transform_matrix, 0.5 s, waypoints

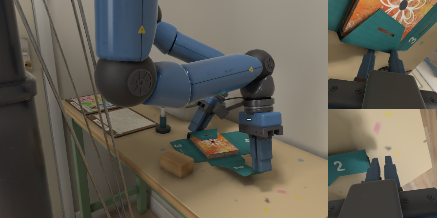R 341 -282 71, -8 -26 -96, -30 -91 28, 12. L 419 24 30, -49 15 -86, -87 -17 47, 28. Base. Camera -168 -605 410, 55 76 -34, 81 -59 0
right matrix: 0.951 -0.298 -0.082 0.341 -0.309 -0.913 -0.265 -0.282 0.004 0.277 -0.961 0.071; gripper: 0.012
left matrix: 0.080 -0.865 -0.495 0.419 -0.974 -0.174 0.148 0.024 -0.214 0.470 -0.857 0.030; gripper: 0.028
base: 0.000 0.000 0.000

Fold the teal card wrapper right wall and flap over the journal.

right matrix: 0.950 -0.311 -0.004 0.344 -0.311 -0.950 -0.014 -0.279 0.001 0.015 -1.000 0.031
left matrix: 0.081 -0.874 -0.479 0.419 -0.973 -0.175 0.153 0.026 -0.218 0.453 -0.864 0.022; gripper: 0.026
